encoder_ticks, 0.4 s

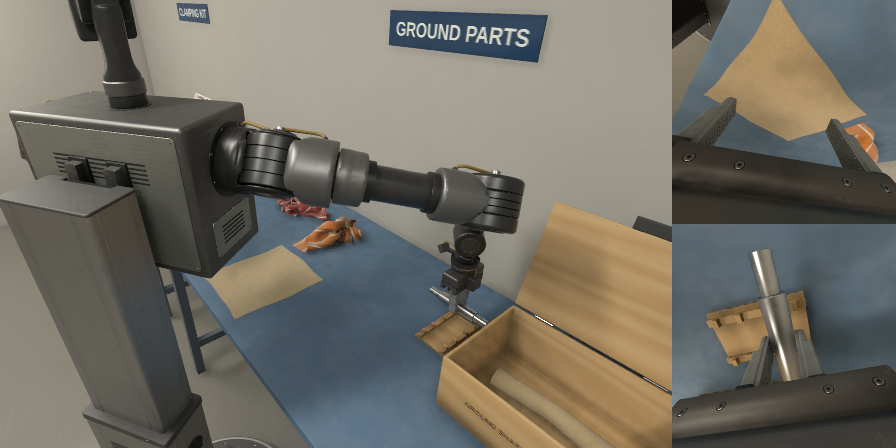R joints 57 74 -87 85 -61 -7 -138, 389 -594 75, 0 0 -100, 84 -54 0, 27. L joints 79 38 -113 119 -42 -15 70, 398 131 129, 0 -42 -91, 100 -1 0, 110. Torso joints 914. Base. Camera -505 -580 803, 82 30 -49, 34 -94 -1
2699,2885,1061,3010,1356,1974,477,27,2949,2476,758,3402,1575,1880,2844,110,914,0,0,2048

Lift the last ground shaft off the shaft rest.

2717,2825,1083,3126,1289,1897,637,0,2948,2478,758,3403,1576,1878,2842,110,914,0,0,2048
